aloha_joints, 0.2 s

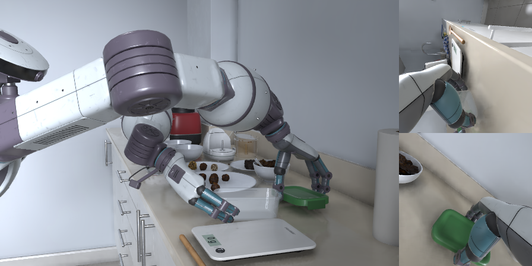R joints -24 140 57 92 79 -55 55, 900 -210 38, 0 -6 -100, 100 2 -1, 92, tips 22 3 154, 30 115 155, 6 116 155. L joints 142 13 -105 119 -147 58 -157, 675 -243 25, 82 5 -57, -3 100 5, 66, tips 22 -15 154, 29 -99 154, 6 -102 154. Torso joints 271. Camera 343 -1199 354, 27 95 -14, 96 -28 0
[2.485, 0.221, -1.827, 2.069, -2.568, 1.019, -2.742, 0.55, 0.022, -0.015, 0.154, 0.029, -0.099, 0.154, 0.006, -0.102, 0.154, -0.423, 2.449, 0.995, 1.612, 1.386, -0.952, 0.962, 0.78, 0.022, 0.003, 0.154, 0.030, 0.115, 0.155, 0.006, 0.116, 0.155, 0.271]

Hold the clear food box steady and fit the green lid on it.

[2.492, 0.222, -1.823, 2.071, -2.560, 1.021, -2.744, 0.57, 0.022, -0.014, 0.153, 0.029, -0.100, 0.154, 0.006, -0.104, 0.154, -0.381, 2.414, 1.039, 1.609, 1.493, -0.970, 0.773, 0.65, 0.022, 0.021, 0.154, 0.030, 0.105, 0.156, 0.006, 0.108, 0.155, 0.268]
